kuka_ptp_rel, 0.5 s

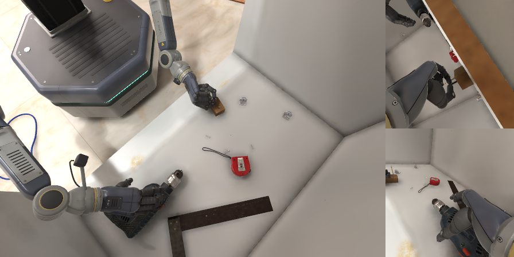R joints 43 38 -56 52 87 -53 -51, 583 -186 199, 0 45 -89, 85 47 23, 96, tips 15 -12 123, 21 106 124, 4 106 125, -13 107 122, -28 104 102. L joints 80 20 -124 64 -109 -40 56, 523 200 157, 82 56 -14, -56 83 1, 0, tips 18 -37 106, 20 -52 108, 7 -45 63, -10 -43 56, -22 -41 51. Torso joints 24. Camera 718 -102 828, -25 22 -94, 70 72 -2

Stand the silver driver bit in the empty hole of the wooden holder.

L: PTP_REL {A1 -0.69, A2 -0.16, A3 0.37, A4 -0.88, A5 -0.45, A6 -0.44, A7 0.74}
L: GRIP(3.1)
L: SET_thumb({thumb_x -0.1, thumb_y 10.8, thumb_z 3.7})
L: SET_index({index_x -0.8, index_y -10.2, index_z 1.4})
L: SET_middle({middle_x 0.0, middle_y 0.5, middle_z 1.0})
